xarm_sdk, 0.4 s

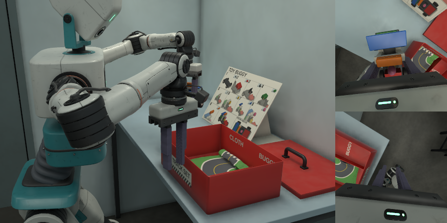R 311 -331 966, 0 0 -100, -85 -52 0, 36. L 457 169 973, 0 -1 -100, 78 -63 1, 71. Base. Camera 141 -1156 1375, 17 94 -30, 98 -18 -1
right.set_servo_cartesian([310.9, -330.9, 965.9, 179.8, 0.0, -58.5])
right.set_gripper_position(236)
left.set_servo_cartesian([457.3, 169.1, 972.7, 179.6, 0.3, 50.9])
left.set_gripper_position(474)
base.move(0.0, 0.0, 0.0)

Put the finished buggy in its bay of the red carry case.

right.set_servo_cartesian([309.5, -331.2, 965.7, 179.8, 0.0, -58.5])
left.set_servo_cartesian([456.8, 167.7, 974.0, 179.6, 0.2, 50.9])
left.set_gripper_position(408)
base.move(-22.5, 1.6, -7.7)
